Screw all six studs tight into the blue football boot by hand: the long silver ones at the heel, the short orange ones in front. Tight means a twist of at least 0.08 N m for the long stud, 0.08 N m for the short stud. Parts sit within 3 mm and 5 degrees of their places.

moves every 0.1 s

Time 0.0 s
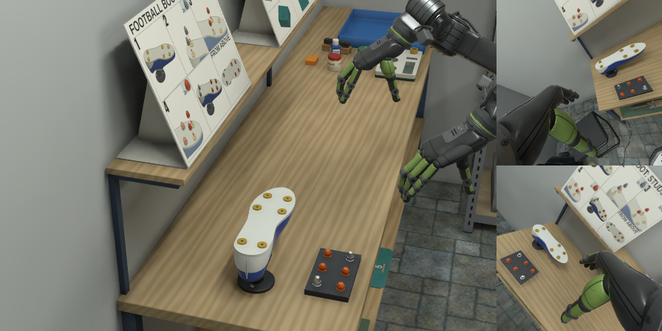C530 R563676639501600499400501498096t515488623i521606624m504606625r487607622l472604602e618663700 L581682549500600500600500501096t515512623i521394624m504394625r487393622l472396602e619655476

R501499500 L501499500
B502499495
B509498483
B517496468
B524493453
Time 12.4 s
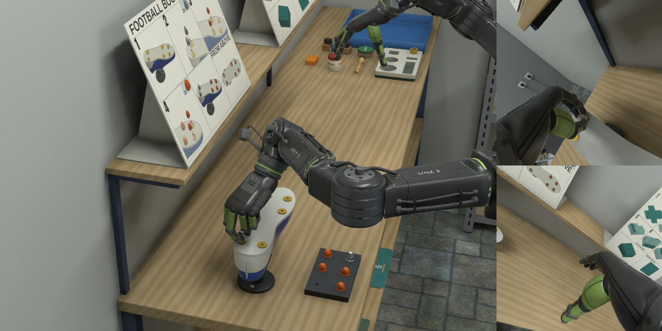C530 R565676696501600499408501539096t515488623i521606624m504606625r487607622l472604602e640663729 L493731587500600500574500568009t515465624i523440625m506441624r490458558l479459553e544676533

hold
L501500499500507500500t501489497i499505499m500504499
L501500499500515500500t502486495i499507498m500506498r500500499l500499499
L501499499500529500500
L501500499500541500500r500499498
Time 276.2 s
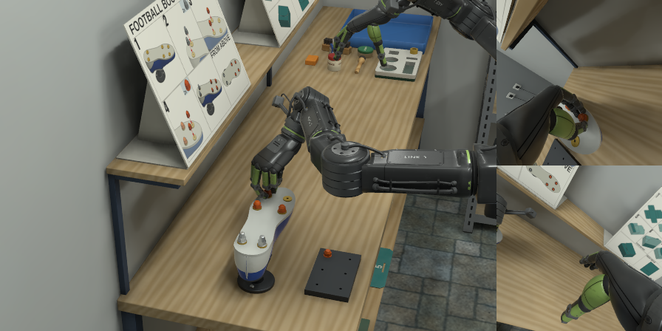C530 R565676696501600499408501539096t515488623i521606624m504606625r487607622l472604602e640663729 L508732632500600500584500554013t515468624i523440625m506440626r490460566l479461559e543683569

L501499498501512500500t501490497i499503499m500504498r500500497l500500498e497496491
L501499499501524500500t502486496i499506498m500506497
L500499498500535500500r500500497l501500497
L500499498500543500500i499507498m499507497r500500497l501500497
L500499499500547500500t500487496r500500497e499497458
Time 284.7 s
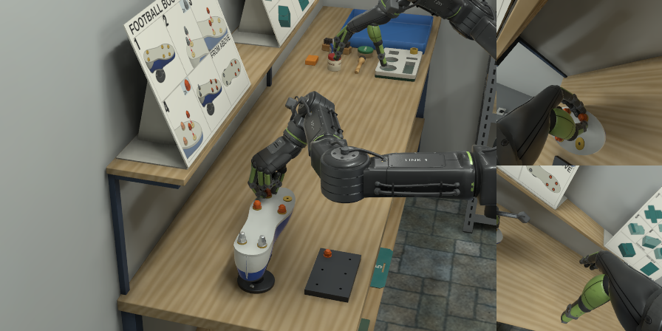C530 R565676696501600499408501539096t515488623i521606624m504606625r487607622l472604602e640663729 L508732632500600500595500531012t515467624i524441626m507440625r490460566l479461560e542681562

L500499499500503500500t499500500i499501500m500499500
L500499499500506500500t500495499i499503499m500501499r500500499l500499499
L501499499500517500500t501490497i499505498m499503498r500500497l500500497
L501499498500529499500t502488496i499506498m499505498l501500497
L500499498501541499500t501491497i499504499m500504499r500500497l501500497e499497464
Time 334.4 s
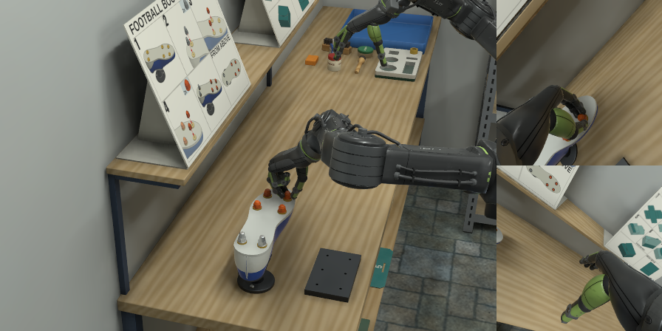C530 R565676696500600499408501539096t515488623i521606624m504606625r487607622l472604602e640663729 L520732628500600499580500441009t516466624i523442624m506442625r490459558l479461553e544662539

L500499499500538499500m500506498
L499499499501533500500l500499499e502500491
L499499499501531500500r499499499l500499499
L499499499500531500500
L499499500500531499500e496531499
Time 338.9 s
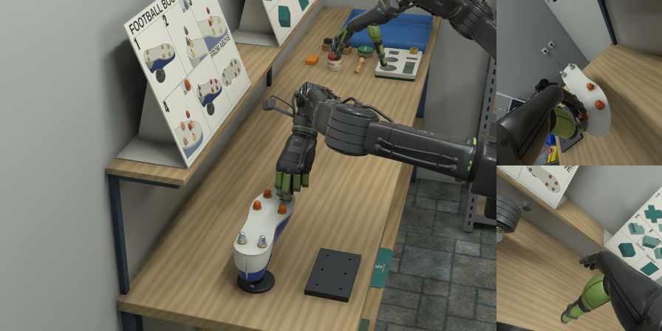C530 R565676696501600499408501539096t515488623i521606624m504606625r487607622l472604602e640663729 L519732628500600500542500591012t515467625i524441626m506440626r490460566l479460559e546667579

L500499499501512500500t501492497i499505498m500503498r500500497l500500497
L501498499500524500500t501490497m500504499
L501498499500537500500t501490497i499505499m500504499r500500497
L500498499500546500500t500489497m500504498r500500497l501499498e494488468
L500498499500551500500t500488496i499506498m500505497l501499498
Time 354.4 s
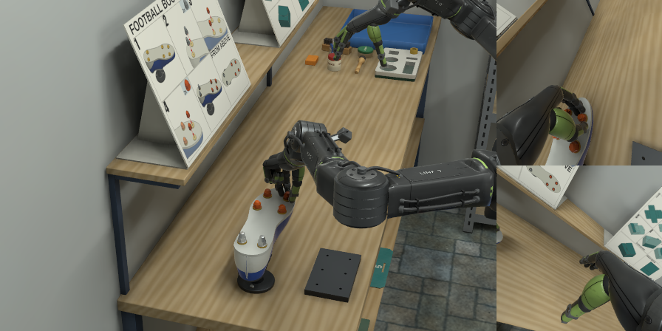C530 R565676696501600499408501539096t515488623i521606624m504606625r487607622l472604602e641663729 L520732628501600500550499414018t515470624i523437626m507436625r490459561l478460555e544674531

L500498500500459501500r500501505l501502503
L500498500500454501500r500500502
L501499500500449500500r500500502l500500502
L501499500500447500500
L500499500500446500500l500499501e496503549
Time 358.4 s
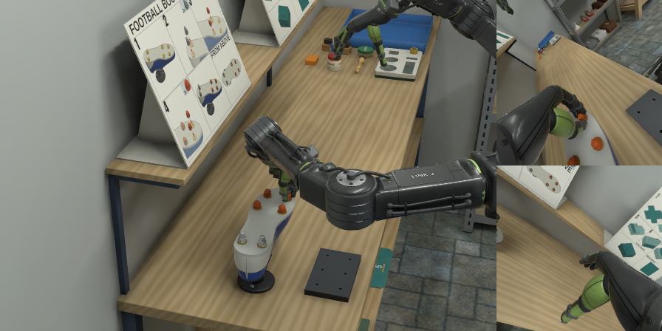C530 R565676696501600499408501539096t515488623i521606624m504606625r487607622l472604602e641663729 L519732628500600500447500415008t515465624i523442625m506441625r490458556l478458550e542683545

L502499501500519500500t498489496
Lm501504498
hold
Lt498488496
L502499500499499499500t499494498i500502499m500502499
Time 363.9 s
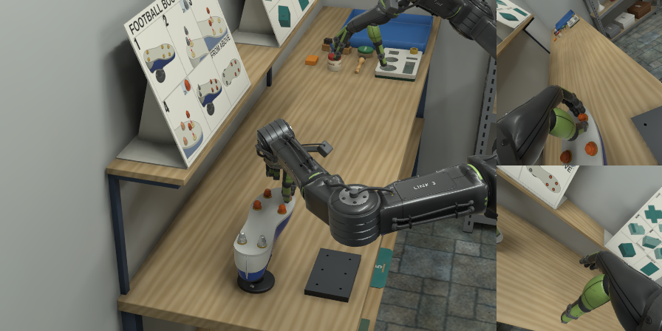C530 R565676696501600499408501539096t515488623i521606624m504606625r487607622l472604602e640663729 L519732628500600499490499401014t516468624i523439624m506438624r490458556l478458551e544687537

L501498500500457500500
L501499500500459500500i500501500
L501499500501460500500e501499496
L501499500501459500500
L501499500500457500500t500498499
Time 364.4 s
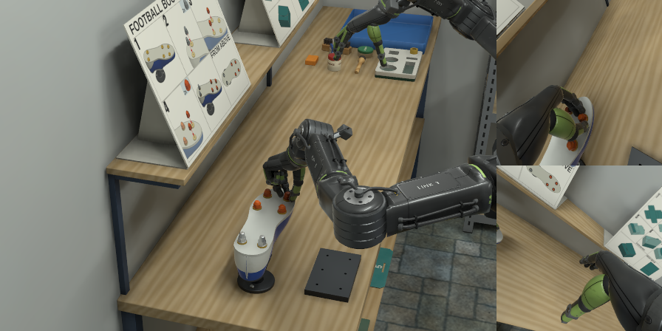C530 R565676696501600499408501539096t515488623i521606624m504606625r487607622l472604602e640663729 L519732628501600500563500422014t516468624i523439624m506438624r490458556l478458551e545685532

L501499500500454500500
L500499499500450500500t500501500r500500501l500501501
L500499499499448501500e494503541
L500499500499448501500
L501499500499457500500e498502541
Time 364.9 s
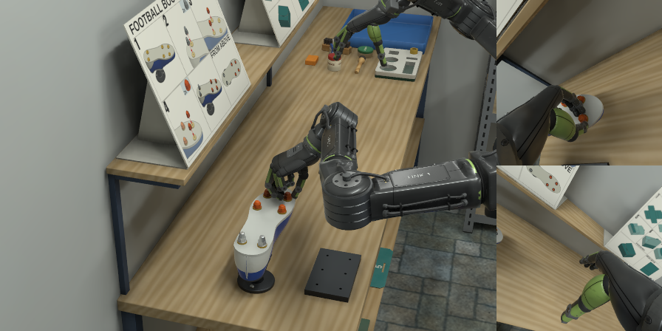C530 R565676696501600499408501539096t515488623i521606624m504606625r487607622l472604602e640663729 L519732628500600501600500503015t516469624i523439624m506438624r490458557l478459552e542687549

L502499499499472500500
L501499498499485500500i500499501r500500502l501501503
Lt499500500i500498501m500499501r500500504
Lt499501500r500501504l501502504
Li501498500l501501505
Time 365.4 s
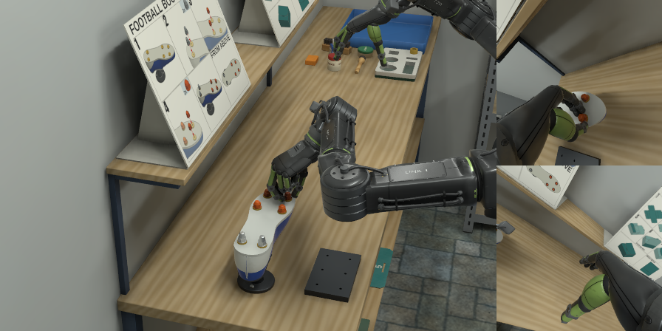C530 R565676696501600499408501539096t515488623i521606624m504606625r487607622l472604602e640663729 L519732628500600500598500522017t515469624i523438625m506437625r490458561l478461555e542687556

Lm500499500r500502504
hold
Lr500501503
L500498498r500500502l500500501
hold
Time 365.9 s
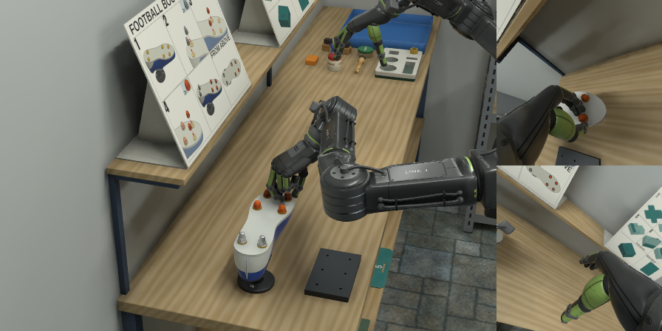C530 R565676696501600499408501539096t515488623i521606624m504606625r487607622l472604602e640663729 L519732628500600500598500522018t515470624i524436625m506436625r490460565l479461559e542687556

L500499499
Lr500500501
hold
Lt500496500i500504500m500505500
hold
Li500504500
Lt500501500i500504500m500505500
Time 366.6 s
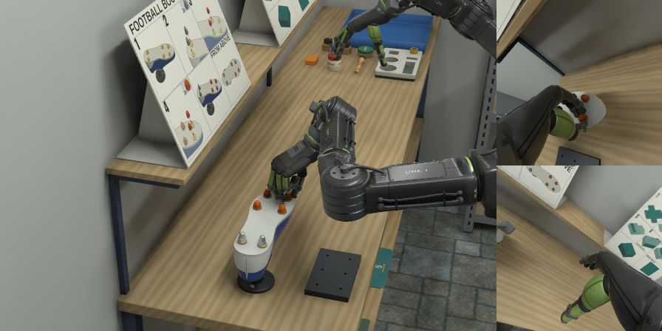C530 R565676696501600499408501539096t515488623i521606624m504606625r487607622l472604602e640663729 L519732628500600500598500522012t515468624i524440625m506440625r490460566l478461559e542687556

Li500504500m500505500
Li500504500m501500500
Li499505500m500499499
Lt500499500i499500500m500502499
Lt501491498i499503498m499507498r500500499l501499499
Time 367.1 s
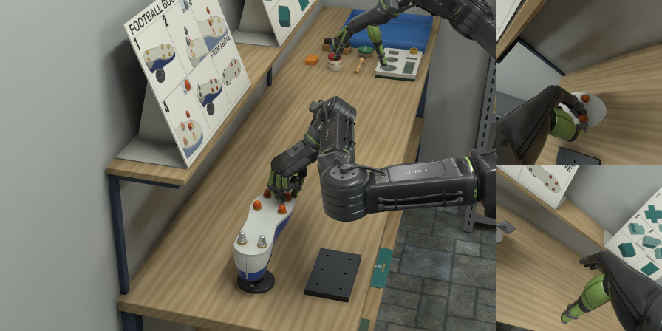C530 R565676696501600499408501539096t515488623i521606624m504606625r487607622l472604602e640663729 L519732628500600500598500522012t515469624i524444626m506441625r490460566l478461559e542687556

Lt501486496i499505497m500509497r500500497l501500497
L501499498500501500500t501489497m500507497
L501499499500507500500t501488496i499506498m500508496r500500497l501500497
L501499499500515500500t501486495i498507498m499509496r500500497l501499497
L501499499501524500500
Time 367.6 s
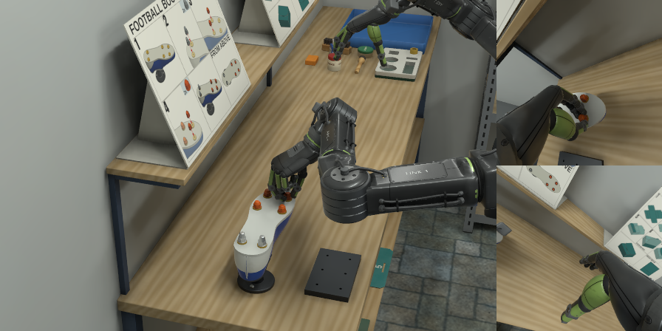C530 R565676696501600499408501539096t515488623i521606624m504606625r487607622l472604602e640663729 L519732628500600499599500511008t517467624i524444625m506443625r490460562l479461556e542687553

L501499499501531500500t499486496r500500497l500500498
L501499499500534500500r500499497l500500498e502496470
L501499500500534500500
L501499500500534500500t496487496i498509497r500499497l500499498
L501499501501533499500
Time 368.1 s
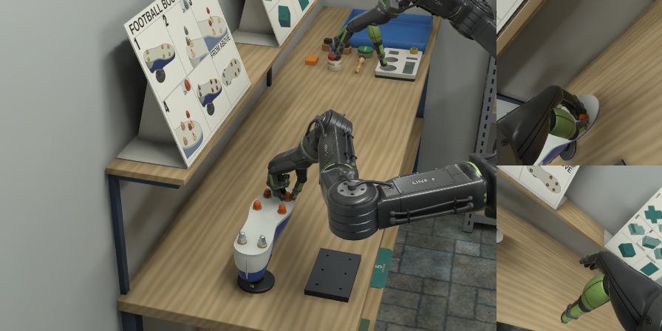C530 R565676696501600499408501539096t515488623i521606624m504606625r487607622l472604602e640663729 L519732627500600499587500451007t520466624i524442626m505446625r490459558l479460553e543686538

L502499501501527499500t494485495i498511496r500499498
L502498502501522500500t493483493i497513495m501505497l500499499
L503499502500520500500t493481492i497514494m501506496r500499499e501496494
L503499502500519500500t492481492m501504497r499498499l500499499
L504499502500519500500
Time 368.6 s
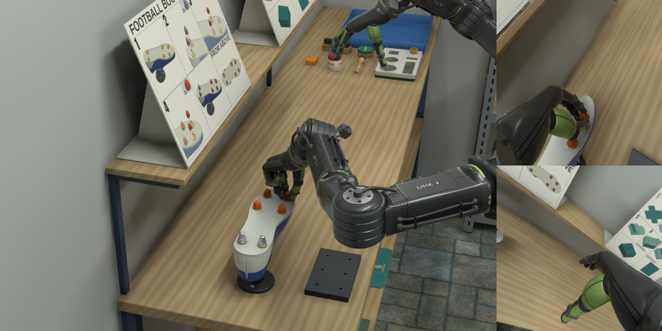C530 R565676696501600499408501539096t515488623i521606624m504606625r487607622l472604602e640663729 L519732627500600500559500419005t521465624i525442626m506448624r490458556l478459551e545685532

L505499502500519500500t490481493m500504498
L505499502500519499500
L506498502500519499500
L506499502500519499500t489481492i496515494m500502498
L507499502500519499500t497481493i496518494m500504499
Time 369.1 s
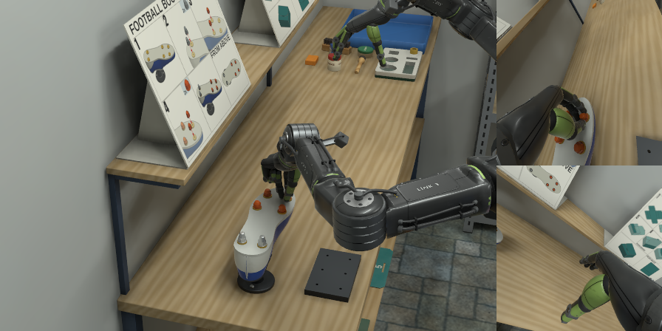C530 R565676696501600499408501539096t515488623i521606624m504606625r487607622l472604602e640663729 L518732628499600500528500404003t512463623i525441626m506450623r490457556l478458551e545685531

L508499501500519499500t500482493i496518493m500503499
L508499501500518499500i496519493
L508499501499512499500t500481493m500501499
hold
L506499500
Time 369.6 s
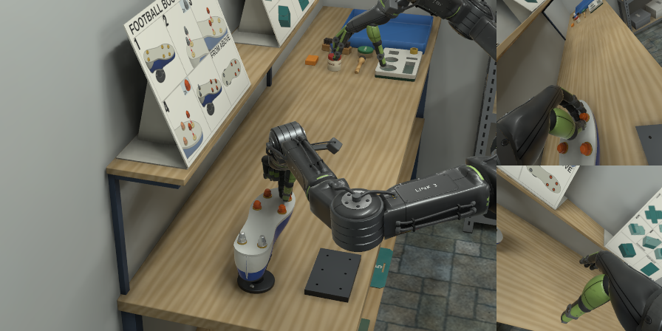C530 R565676696501600499408501539096t515488623i521606624m504606625r487607622l472604602e641663729 L519732628499600501506501400003t513464624i523440627m505452623r490457556l478458551e545686532

L505500500t501480492m501499500
L504500500
hold
hold
L505497500t500486495i498514495
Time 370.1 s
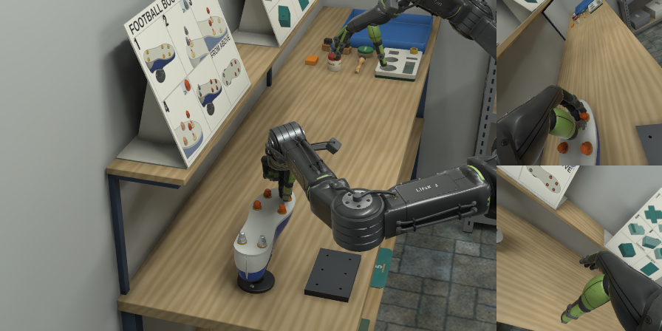C530 R565676696501600499408501539096t515488623i521606624m504606625r487607622l472604602e641663729 L518732628500600501505501400003t514464624i524440627m506451623r490457556l478458551e545687532

L505493500499500499500t500496499i499504499
L506484500499497499500t500502500i500499500m500499500e498489502
L507475500499493500500t499504500i499497500m500497500
L508474499499488500500t500507500i500494499m500493500
L505479498500484500500t500518501i500485499m500482501r500501502l500501501
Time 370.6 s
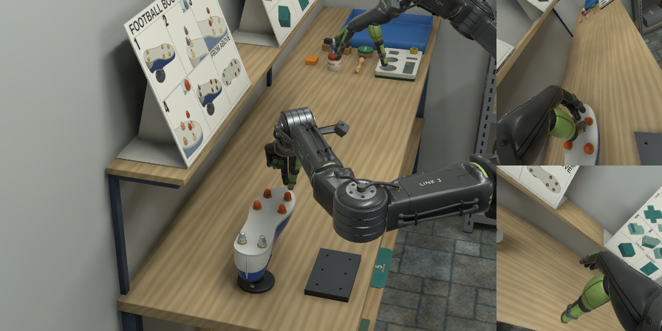C530 R566676696500600499408501539096t515488623i521606624m504606625r487607622l472604602e641663729 L521722628500600500519500402012t514469624i523436626m506446623r490457556l478458551e545681531

L504483498500483500500t501527501i500481499m500470502r500502506l501502505
L505485498500482500500t501524500i500477499m500474502r500502504l500501504
L507485497500482500500t501516500m500478501r500501507l501501506
L509485496500483500500m500488500
L511485496500483500500r500501505l501501504
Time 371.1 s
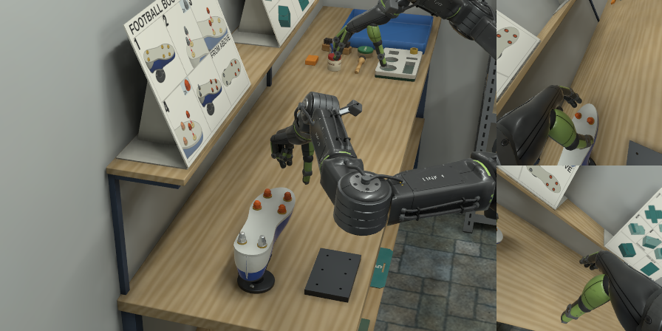C530 R565676696501600499408501539096t515488623i521606624m504606625r487607622l472604602e640663729 L524715626500600500550500413069t515496624i523411625m506412625r490459564l479461558e545676529

L511486497500482500500r500500502l500500502
L512487497500482500500e499488505
L513488496500483500500e499488505
L516487494500483500500e499489506
L518486494500484500500e499489506
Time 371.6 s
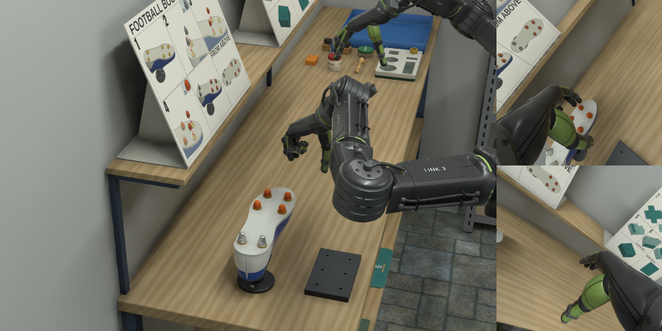C530 R565676696501600499408501539096t515488623i521606624m504606625r487607622l472604602e640663729 L531708624500600501576501435070t515496624i523411625m506411625r490459566l478461559e545670531

L517488495500490499500e500489505
L514490496e501492502
L508493497499499500500e500496501
L504496498e499501501
L502498499
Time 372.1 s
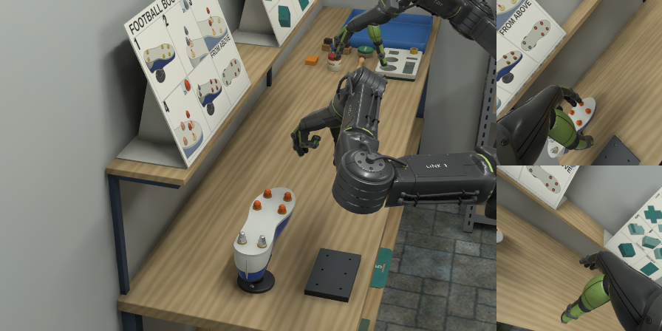C530 R565676696501600499408501539096t515488623i521606624m504606625r487607622l472604602e640663729 L536704623500600500580500440070t515496624i523411625m506411625r490459566l478461559e545667532

hold
L501499499
hold
hold
hold
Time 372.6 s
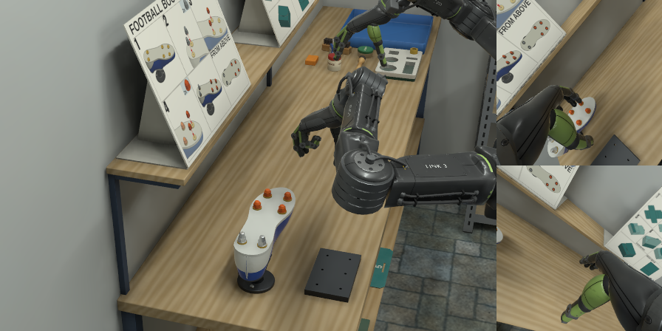C530 R565676696501600499408501539096t515488623i521606624m504606625r487607622l472604602e640664729 L536704623500600500580500440070t515496624i523411625m506411625r490459566l478461559e545667532

hold
hold
hold
hold
hold
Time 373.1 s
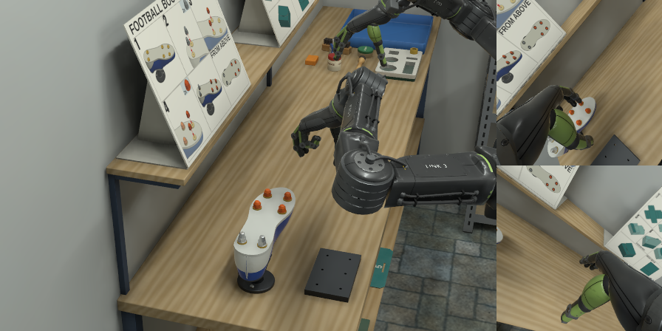C530 R565676696501600499408501539096t515488623i521606624m504606625r487607622l472604602e640664729 L536704623500600500580500440070t515496624i523411625m506411625r490459566l478461559e545667532

done
